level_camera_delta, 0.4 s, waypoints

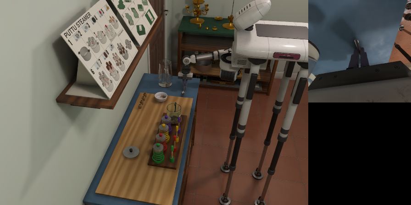R 215 1310 1935, -5 96 -26, 97 -1 -22, 7. Base. Camera 2113, -1 60 80, 100 2 0

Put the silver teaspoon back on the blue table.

R500502500500501500540 B500500500
